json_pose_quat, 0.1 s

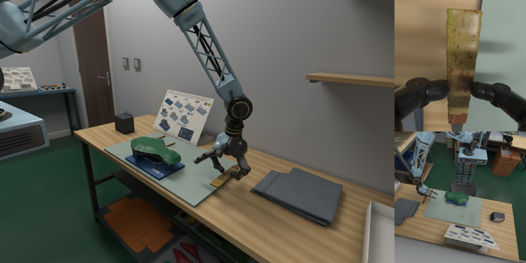R 599 -470 87, 8 7 -99, 8 99 8, 25, tips 0 -26 158, 30 126 156, 0 23 161, -30 127 155. Base. Camera -36 -726 514, 79 50 -36, 55 -84 4
{"arm": {"position": [0.599, -0.470, 0.087], "rotation": [0.037, 0.043, 0.998, 0.036], "gripper": 0.025, "thumb": [0.000, -0.026, 0.158], "index": [0.030, 0.126, 0.156], "middle": [0.000, 0.023, 0.161], "ring": [-0.030, 0.127, 0.155]}, "base": [0.000, 0.000, 0.000]}

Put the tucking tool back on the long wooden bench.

{"arm": {"position": [0.590, -0.486, 0.045], "rotation": [0.042, 0.013, 0.998, 0.040], "gripper": 0.010, "thumb": [0.000, -0.019, 0.155], "middle": [0.000, 0.010, 0.154]}, "base": [0.000, 0.000, -0.001]}
